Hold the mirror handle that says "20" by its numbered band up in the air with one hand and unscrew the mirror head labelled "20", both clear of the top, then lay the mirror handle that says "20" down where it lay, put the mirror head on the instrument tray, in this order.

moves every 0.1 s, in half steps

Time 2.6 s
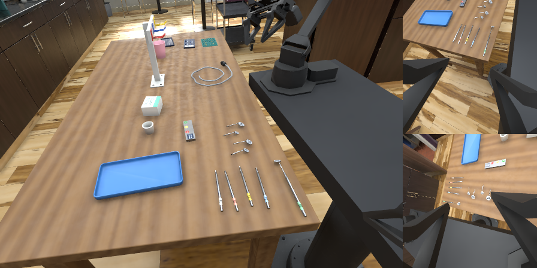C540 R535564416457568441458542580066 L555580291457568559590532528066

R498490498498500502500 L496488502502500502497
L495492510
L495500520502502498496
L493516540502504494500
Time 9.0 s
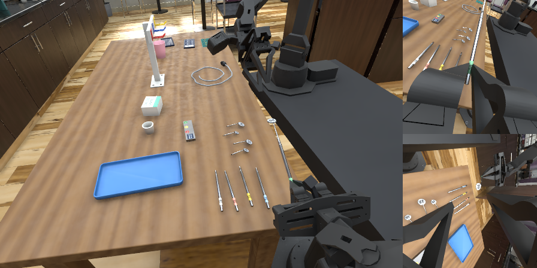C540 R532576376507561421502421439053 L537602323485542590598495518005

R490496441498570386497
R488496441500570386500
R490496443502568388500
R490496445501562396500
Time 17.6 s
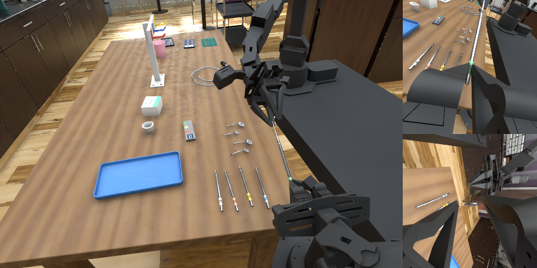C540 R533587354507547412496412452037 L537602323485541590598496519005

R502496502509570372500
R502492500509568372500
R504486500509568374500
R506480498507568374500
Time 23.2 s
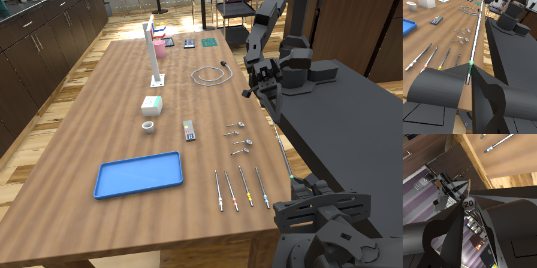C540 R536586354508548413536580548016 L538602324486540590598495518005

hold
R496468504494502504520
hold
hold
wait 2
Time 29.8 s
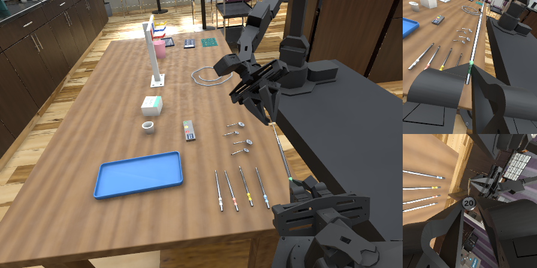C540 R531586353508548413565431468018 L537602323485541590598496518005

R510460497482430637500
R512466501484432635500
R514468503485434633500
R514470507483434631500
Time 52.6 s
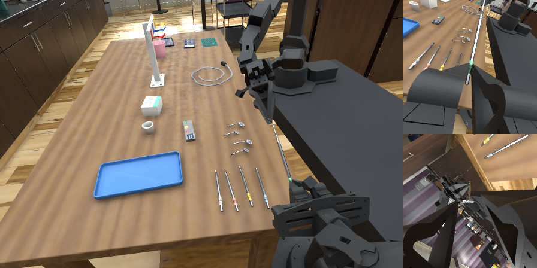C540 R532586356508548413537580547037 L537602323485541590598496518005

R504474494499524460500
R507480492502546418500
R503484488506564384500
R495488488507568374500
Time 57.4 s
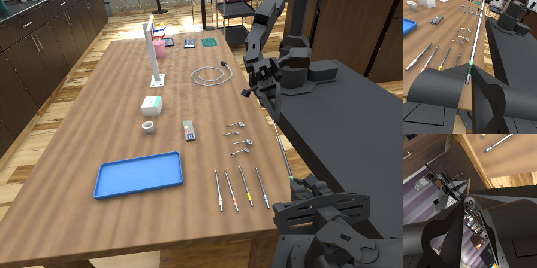C540 R536586355508548413538580547017 L537602324486541590598495518005

hold
R490470505494504504520
hold
hold
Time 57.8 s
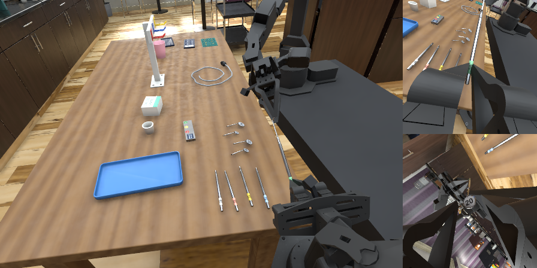C540 R535585355508548412536581547037 L537602323485541590598496518005

hold
R498476502494506496500
R498482496499524460500
R497488490504546418500
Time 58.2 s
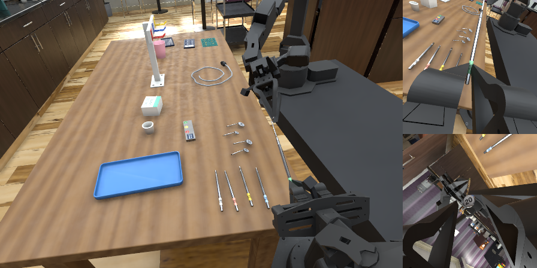C540 R535585355507547412542578546037 L537602323485541590598496519005

R497490490506562388500
R495488488509564378500
R491486489507566376500
R489484491507566376500
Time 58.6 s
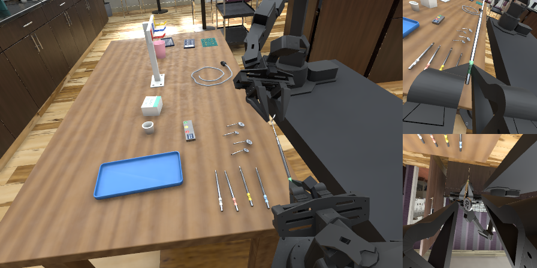C540 R534586355507548413597517518037 L537602323485541590598496519005

R486484493507568376500
R486484495507568376500
R488486497509568374500
R492490499509568374500
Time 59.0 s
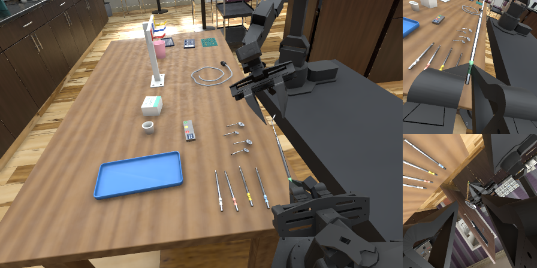C540 R533586355508548413581446478037 L537602323485541590598496519005

R494492500509568372500
R496492500507570372500
R496492500507570372500
R498494500509570372500
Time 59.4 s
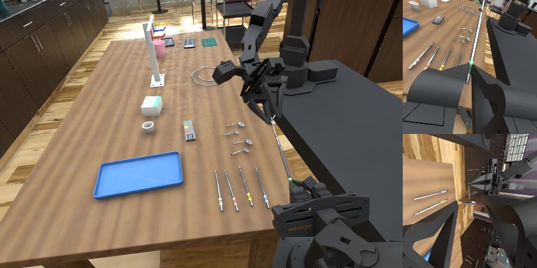C540 R533586355508547412510412453037 L537602323485541590598496519005

R498496502509570372500
R500496502509570374500
R502494500509568374500
R504488498509568376500
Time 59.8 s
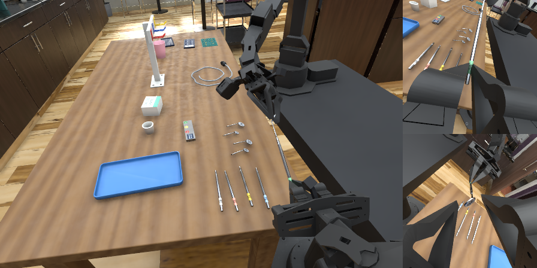C540 R533586355508548412431439461037 L537602323485541590598496519005

R506480498507568376500
R506476498505568376500
R506474500505568376500
R506472500505568378500
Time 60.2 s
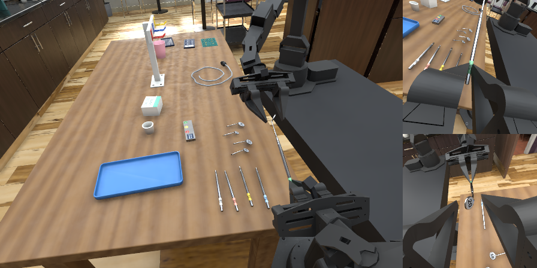C540 R534586355507548412400507495037 L537602323485541590598496519005

R506472502505568378500
R508474501507566378500
R506472500505566378500
R504470498505566378500
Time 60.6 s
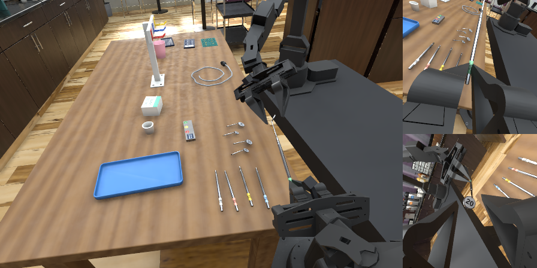C540 R534586355507548412437570533037 L537602323485541590598496519005

R502466494505566378500
R501464492504564384495
R501464492500548414500
R499462492497530452500
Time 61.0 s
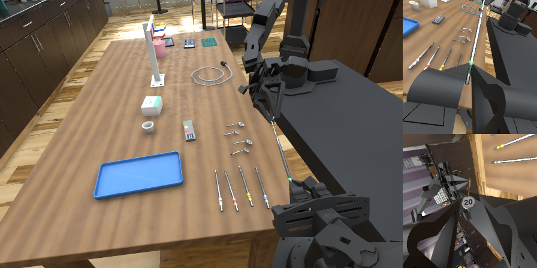C540 R535586355508548413504587548032 L537602323485541590598496519005

R496462494493512481500
hold
R496464494
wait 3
R498472498494500504497
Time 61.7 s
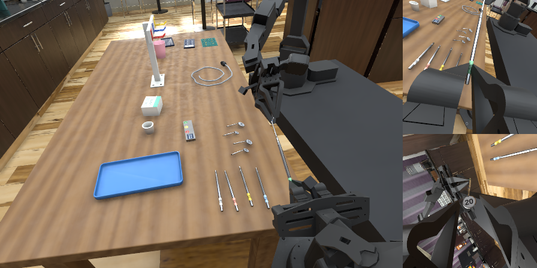C540 R535586355508548412511587548032 L537602323485541590598496519005

R498478500494500502467
hold
hold
R498480502
R498482502495498508500
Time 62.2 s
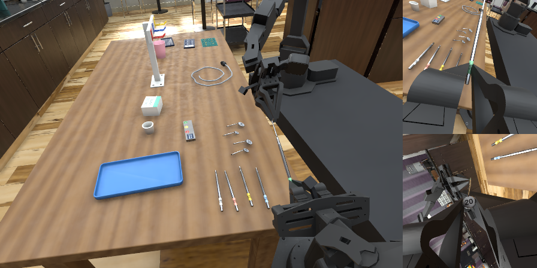C540 R535585355508547412510587548018 L537602323485541590598496518005

R498492502493480540500
R496502504493460578500
R495504508488444607500
R491506507488438619500
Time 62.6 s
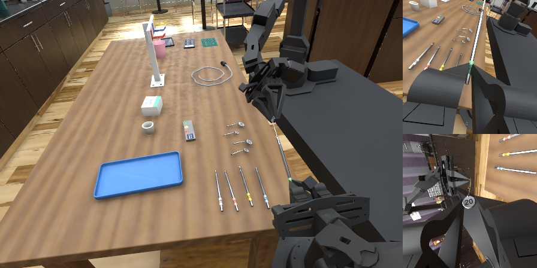C540 R535586355508548412470585543018 L537602323485541590598496518005

R489504509487436621500
R487502509487436621500
R483496507487436623500
R480490505487434625500
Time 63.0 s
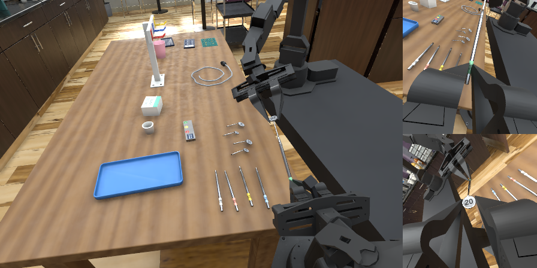C540 R534588356508548412409540514018 L537602323485541590598496518005

R476486502487434625500
R474484502488438617500
R476482500488458585500
R484482497493478546500
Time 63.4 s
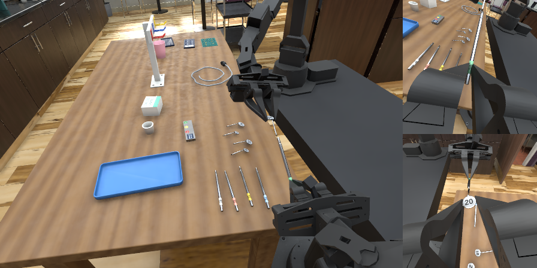C540 R531588358508548413406475478018 L537602323485541590598496518005

hold
hold
R496480502 L496490498500500502500
R491478509496502502500 L500492494
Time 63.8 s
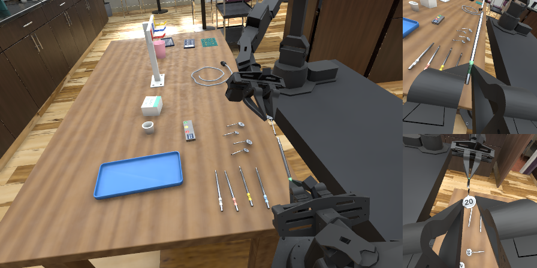C540 R531588358508548413408470475018 L537602323485541590598496518005

R473484510500508500500 L504496494494502502500
R451492511502516496500 L508502497486500503500
R423500507507524492500 L512510503476500502500
R400508501511532491500 L515516511468500504500
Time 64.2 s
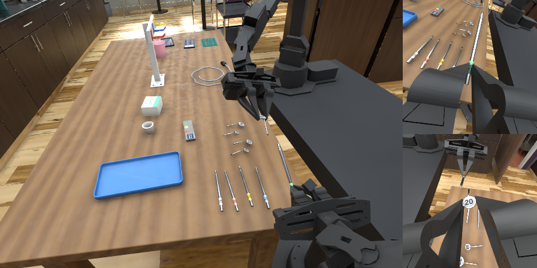C540 R528588359505550413406473479018 L537605322486546588598495518005

R382520500513538489500 L521530518462502501500
R374524497515540489500 L523542520456504501500
R368526495515540489500 L521546519454504499500
R366526493517542489500 L521550518454504499500
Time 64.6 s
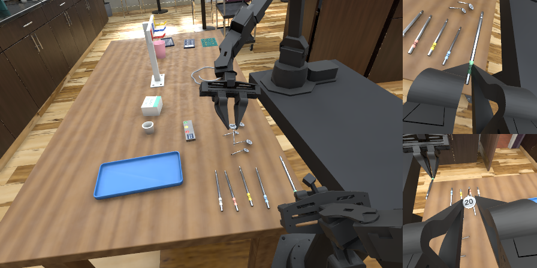C540 R511594360493557418401483497018 L542613323488565575598495519005

R366526495517542489500 L515546515462504501500
R366526497517540489500 L511538513470506504500
R368526497517538489500 L505530510482504505500
R368528497517538489500 L501524508490502503500
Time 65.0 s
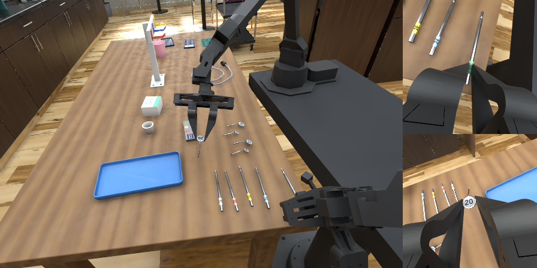C540 R491601359481567428402493519018 L546622325492580559598496519005

R370528497519538489500 L500514506
R372526495519538489500 L498508504500500502500
R378520495519534491500
R390514498516530495500
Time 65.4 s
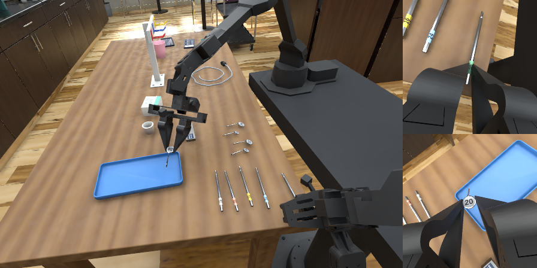C540 R470609359473578443410501544018 L547626325492582557598497518005

R412504500512522497500
R438496500508516501500
R460486497
R476482496500504504500 L498494502502500500515
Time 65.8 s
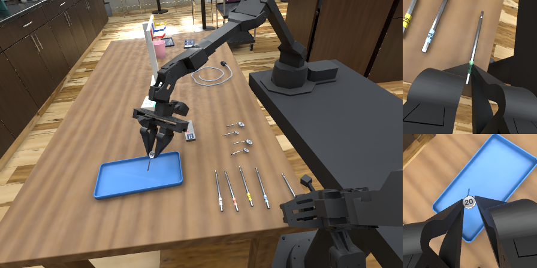C540 R459613360470582452416500554018 L547626325492582557598497518005

hold
R488478495
hold
L496494502
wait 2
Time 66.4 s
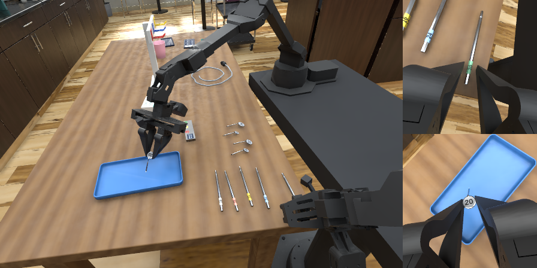C540 R458613359470582452416500554018 L547627325492582557598497518020

hold
R486482495496502504508 L492474505504500504500
R482486493494502502500 L487456509504500506504
R475494490492502501500 L486440505
R469498490488504503500 L486422501506500506508
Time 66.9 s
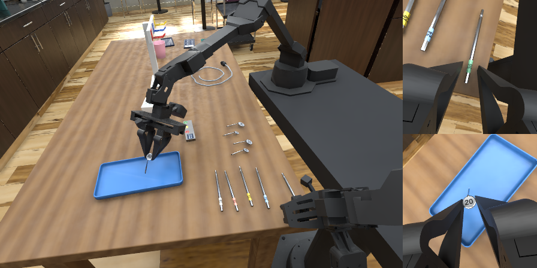C540 R458614359470582451416501554019 L547626325493583556598496519024

R467504490488504503500 L491412487
R465506489486504503500 L498410472504500506505
R472510494 L503406456
R482512499 L510404447502500504506
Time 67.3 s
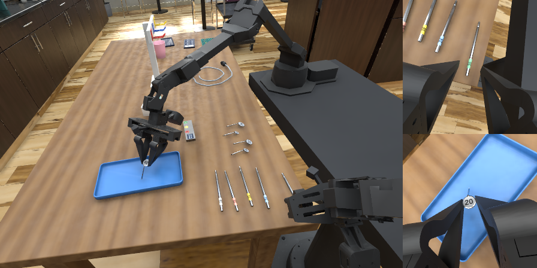C540 R454619358470580448417504555019 L547616321492582556598497519035

R488496503492504505500 L512400439
R493484508 L513400435
R497484508494502506500 L512406437
R497480508 L512416445
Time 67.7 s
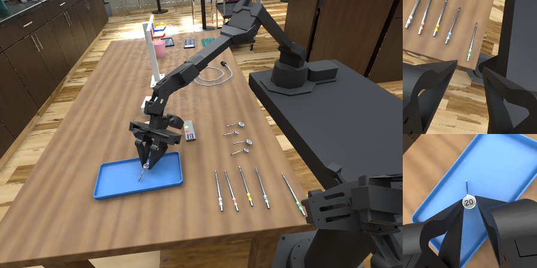C540 R454623359470579447417505556019 L550603311492582556598497518041

R498484506496502506500 L509434457
R498484504496502504500 L506448470
R496482502 L503464482
R498486500 L503474492
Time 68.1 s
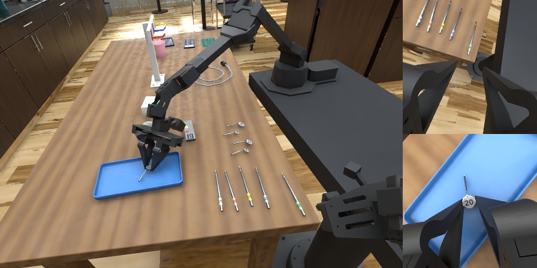C540 R454626360469579447417505556019 L551597306492582556598497518041

R498488500
hold
hold
R498488502500500500510
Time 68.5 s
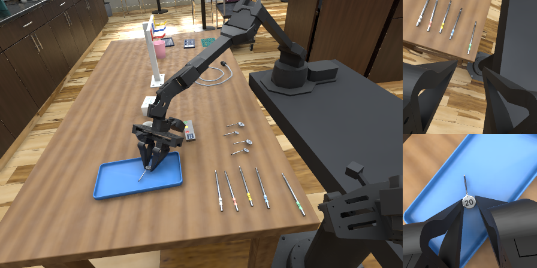C540 R454626360469578446417505556019 L551596305492582556598497518041

R498488502500500500508
hold
R498488502
R496484502
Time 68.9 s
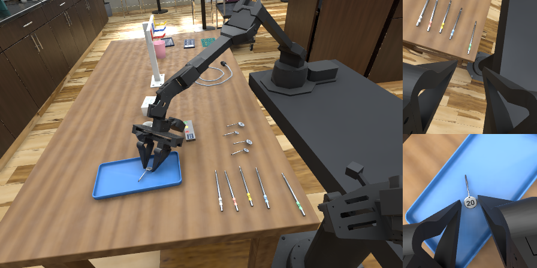C540 R454626360469578446417505556027 L551596305492582556598497518041

R490464497498500504500
R486442495496500506505
R490424501496502506500
R495406510496502506504
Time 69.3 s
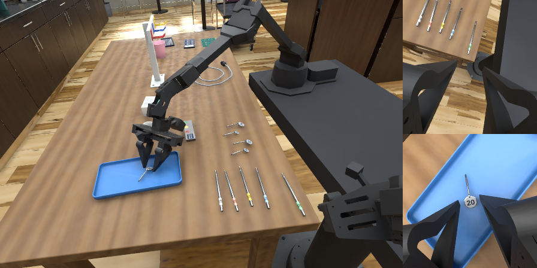C540 R455625360470579447417506555032 L551596305492582556598497518041

R504380524
R517360541493500508504
R528356560
R537358573
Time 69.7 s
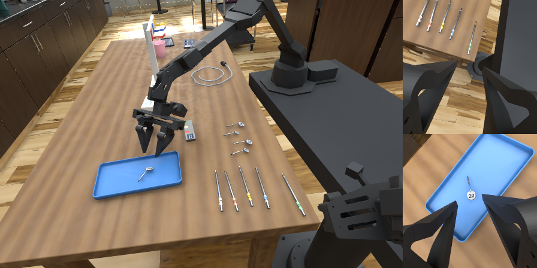C540 R458613366470579447417506555040 L551596305492582556598497518041

R539366577494502506500
R539380571
R532400556
R525420540
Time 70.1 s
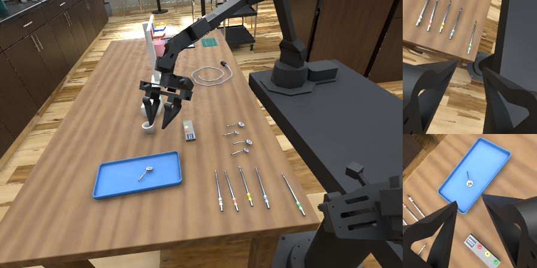C540 R463599377469579447417506556040 L551596305492582556598497518041

R517440521
hold
hold
hold
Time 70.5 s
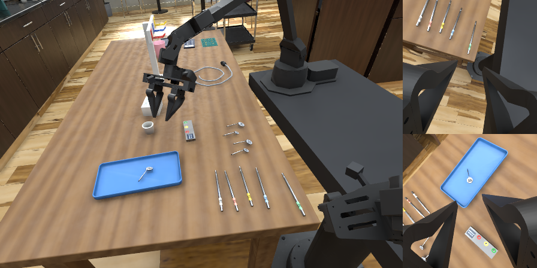C540 R465597380470579447418506556040 L551596305492582556598497518041

hold
hold
hold
hold
